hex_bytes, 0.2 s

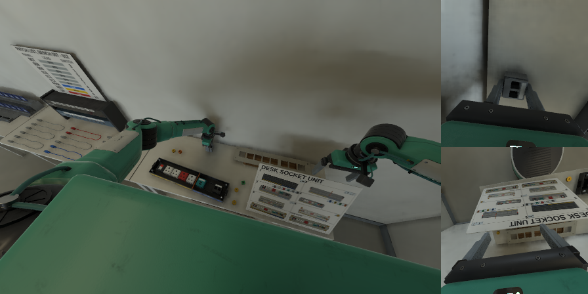R 417 513 229, 0 100 -1, -97 0 24, 110. L -76 829 576, 0 100 0, -29 0 -96, 47. Base. Head 14 55. Camera 856, 0 82 57, 100 0 0

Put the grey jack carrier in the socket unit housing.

7FD7FC8028008008000008008006F6800800800A91800800800800800
